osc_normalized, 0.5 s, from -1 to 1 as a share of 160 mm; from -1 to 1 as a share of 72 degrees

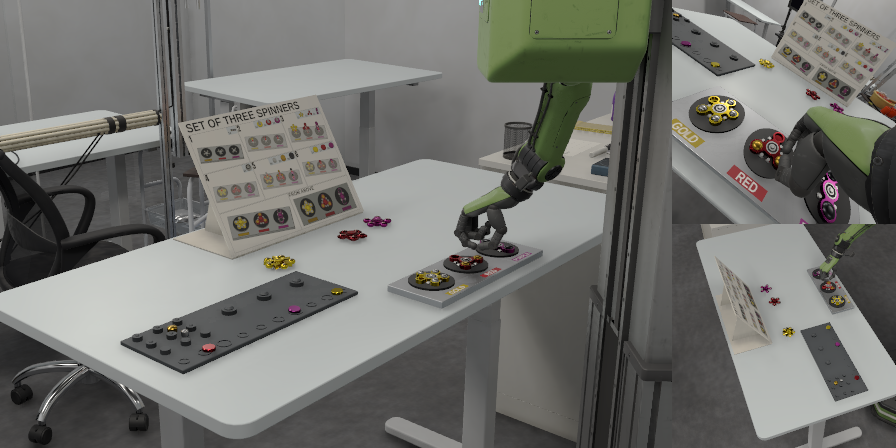R 37 -602 40, 6 13 -99, 86 -50 -1, 0, tips 17 38 106, 19 56 107, 7 44 73, -10 40 65. Camera 283 1114 668, 2 -95 -32, -100 -2 0

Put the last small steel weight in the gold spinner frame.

[0.579, 0.349, 0.131, 0.009, -0.027, 0.204, 0.88, 0.002, -0.028, 0.006, 0.004, 0.027, 0.001, 0.000, 0.000, 0.000, 0.000, 0.000, 0.000]
